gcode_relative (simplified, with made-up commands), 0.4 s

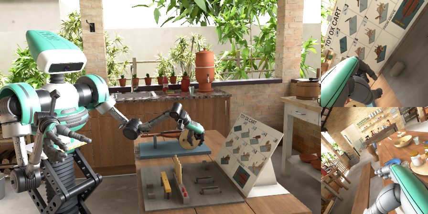R 523 -327 351, 91 23 -34, 27 -96 8, 96, tips 15 -12 123, 21 106 124, 4 106 125, -13 107 122, -28 104 102. L 544 407 136, -20 28 -94, -85 -52 2, 11, tips 15 -28 125, 15 -64 126, 7 -44 75, -10 -40 66, -21 -39 60. Base. Camera 1150 -837 603, -54 82 -19, 84 54 -4

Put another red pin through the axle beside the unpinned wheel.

T2 G91 G1 X46.2 Y-80.4 Z-0.9 A-6.2 B-5.0 C-0.6 S10.9
